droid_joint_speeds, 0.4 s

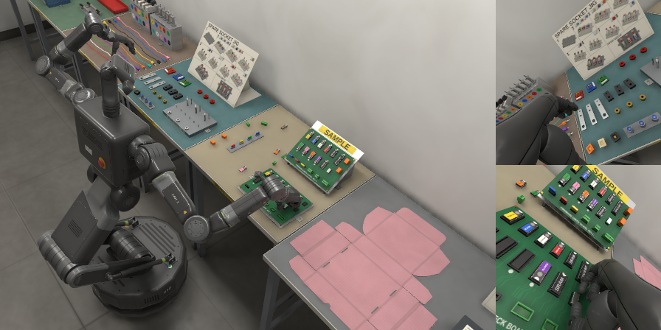R joints -15 65 50 91 74 -78 -13, 373 -634 29, 0 0 -100, 100 -10 0, 7, tips 18 32 106, 18 63 108, 6 44 74, -10 41 66, -21 39 60. L joints 116 92 -66 116 93 -95 24, 361 430 237, 0 0 -100, -100 0 0, 96, tips 15 12 123, 21 -106 124, 4 -106 125, -13 -107 122, -28 -104 102. Torso joints 213. Base. Camera -560 -1250 1346, 53 47 -70, 70 -71 5

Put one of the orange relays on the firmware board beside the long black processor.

[-0.06, -0.05, -0.09, 0.68, -0.16, -0.06, 0.65, 0.88, 0.000, -0.004, 0.001, 0.000, -0.003, -0.003, 0.000, 0.000, 0.000, 0.000, 0.000, 0.000, 0.000, 0.000, 0.000, 0.00, 0.00, 0.00, 0.01, 0.00, 0.00, 0.00, 0.00, 0.000, 0.000, 0.000, 0.000, 0.000, 0.000, 0.000, 0.000, 0.000, 0.000, 0.000, 0.000, 0.000, 0.000, 0.000, 0.002, 0.000, 0.000, 0.002]
